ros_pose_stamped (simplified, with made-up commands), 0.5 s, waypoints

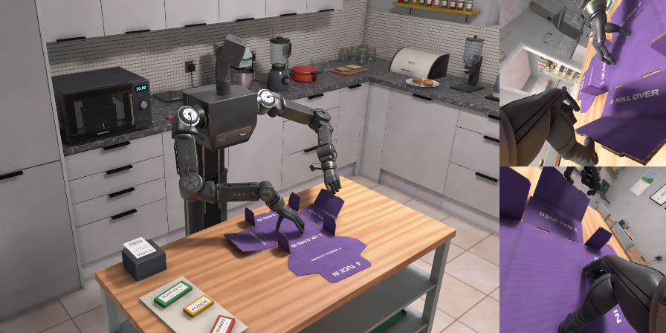R 522 -13 14, 2 1 -100, 68 73 2, 81, tips 13 -10 103, 18 89 104, 3 88 106, -10 90 102, -24 88 86. L 537 224 90, 43 8 -90, -61 76 -22, 31, tips 12 -9 91, 13 -70 91, 5 -37 63, -8 -33 56, -18 -33 50. Base. Camera 1777 -1238 1107, -71 57 -42, 62 78 1
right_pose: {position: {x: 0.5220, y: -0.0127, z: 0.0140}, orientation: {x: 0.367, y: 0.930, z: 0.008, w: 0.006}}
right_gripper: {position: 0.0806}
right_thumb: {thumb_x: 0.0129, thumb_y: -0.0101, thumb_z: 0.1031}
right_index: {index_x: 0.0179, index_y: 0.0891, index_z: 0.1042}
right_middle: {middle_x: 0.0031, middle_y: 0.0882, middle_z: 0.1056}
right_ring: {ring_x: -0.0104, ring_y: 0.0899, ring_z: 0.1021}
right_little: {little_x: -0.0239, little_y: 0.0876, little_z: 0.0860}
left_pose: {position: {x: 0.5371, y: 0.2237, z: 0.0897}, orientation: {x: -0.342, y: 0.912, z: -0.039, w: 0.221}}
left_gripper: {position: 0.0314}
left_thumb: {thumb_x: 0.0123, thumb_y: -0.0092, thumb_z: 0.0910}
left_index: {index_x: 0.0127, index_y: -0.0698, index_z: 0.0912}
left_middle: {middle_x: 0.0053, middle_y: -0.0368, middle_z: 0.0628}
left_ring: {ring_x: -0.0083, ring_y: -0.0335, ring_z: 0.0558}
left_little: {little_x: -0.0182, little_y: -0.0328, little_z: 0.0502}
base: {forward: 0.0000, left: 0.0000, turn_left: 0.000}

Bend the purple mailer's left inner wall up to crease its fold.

right_pose: {position: {x: 0.5194, y: -0.0156, z: 0.0027}, orientation: {x: 0.366, y: 0.930, z: -0.011, w: -0.007}}
right_gripper: {position: 0.0711}
right_thumb: {thumb_x: 0.0129, thumb_y: -0.0105, thumb_z: 0.1030}
right_index: {index_x: 0.0182, index_y: 0.0893, index_z: 0.1044}
right_middle: {middle_x: 0.0043, middle_y: 0.0764, middle_z: 0.1076}
right_ring: {ring_x: -0.0109, ring_y: 0.0897, ring_z: 0.1019}
right_little: {little_x: -0.0240, little_y: 0.0877, little_z: 0.0860}
left_pose: {position: {x: 0.5399, y: 0.2360, z: 0.1122}, orientation: {x: -0.343, y: 0.912, z: -0.041, w: 0.220}}
left_gripper: {position: 0.0300}
left_thumb: {thumb_x: 0.0151, thumb_y: -0.0108, thumb_z: 0.0901}
left_index: {index_x: 0.0123, index_y: -0.0697, index_z: 0.0911}
left_middle: {middle_x: 0.0053, middle_y: -0.0368, middle_z: 0.0629}
left_ring: {ring_x: -0.0084, ring_y: -0.0335, ring_z: 0.0559}
left_little: {little_x: -0.0180, little_y: -0.0328, little_z: 0.0503}
